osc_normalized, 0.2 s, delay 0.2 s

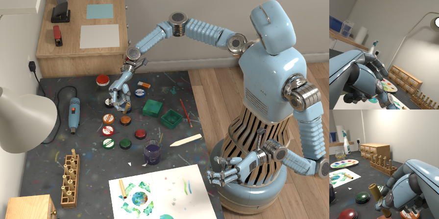R 672 -252 95, -9 67 -74, 96 24 10, 0, tips 17 72 127, 17 100 127, 7 67 72, -10 64 58, -22 63 51. L 559 224 160, 57 -76 -31, -82 -52 -23, 75, tips 16 -43 128, 26 -135 127, 6 -135 127, -9 -63 71, -21 -61 63. Camera 1113 693 1216, -38 -56 -74, -84 53 4

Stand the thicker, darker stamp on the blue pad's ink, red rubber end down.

[-0.076, -0.140, 0.010, 0.180, 0.082, -0.069, 1.00, 0.000, 0.000, 0.000, 0.000, 0.000, 0.000, -0.002, 0.006, -0.008, 0.000, 0.000, 0.000, 0.000, 0.000, 0.000, 0.000, 0.000, 0.000, 0.000, 0.000, 0.000, -0.39, 0.000, 0.000, 0.000, 0.000, 0.000, 0.000, 0.000, 0.000, 0.000, 0.000, 0.000, 0.000, 0.000, 0.000, 0.000]
